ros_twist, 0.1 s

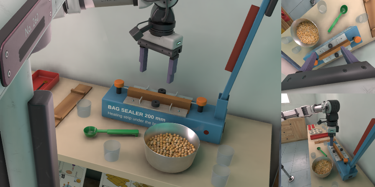R 649 -347 201, 0 1 -100, 57 82 1, 80. Base. Camera -300 -310 710, 85 0 -52, 4 -100 7

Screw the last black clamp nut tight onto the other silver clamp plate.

finished: true
